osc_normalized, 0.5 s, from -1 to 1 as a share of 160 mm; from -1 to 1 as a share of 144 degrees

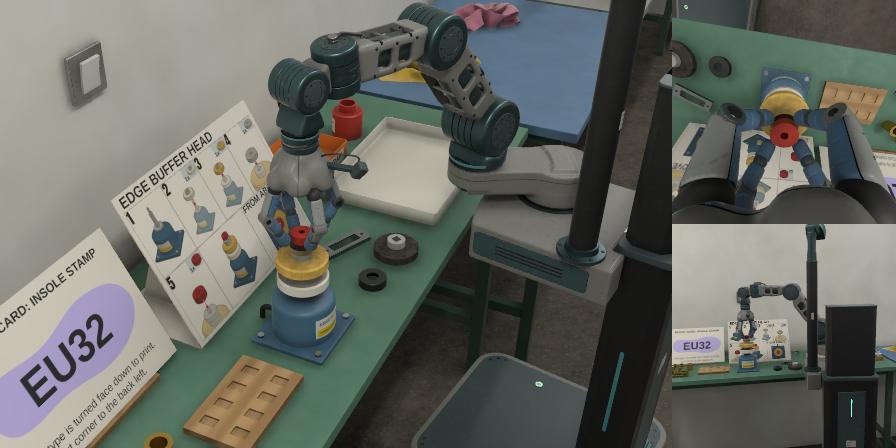R 292 537 214, 0 0 -100, 47 88 0, 43, tips 0 -31 158, 31 0 157, 0 31 158, -31 0 157. Base. Camera -439 1491 1030, 47 -68 -55, -82 -57 0

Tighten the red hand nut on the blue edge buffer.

[-0.004, 0.005, -0.003, -0.001, 0.000, 0.443, 0.47, 0.000, 0.000, 0.000, 0.000, 0.000, 0.000, 0.000, 0.000, 0.000, 0.000, 0.000, 0.000, 0.000, 0.000, 0.000]
